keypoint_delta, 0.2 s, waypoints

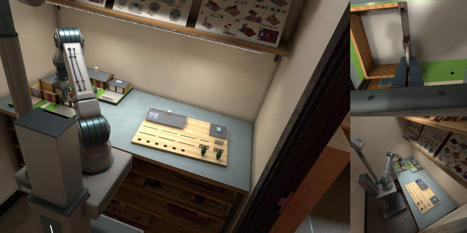R -529 770 1219, 0 100 0, -28 0 -96, 3. Base. Camera 854, 8 55 83, 99 -15 0

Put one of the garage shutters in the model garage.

R500505500498500496501500505 B500500500
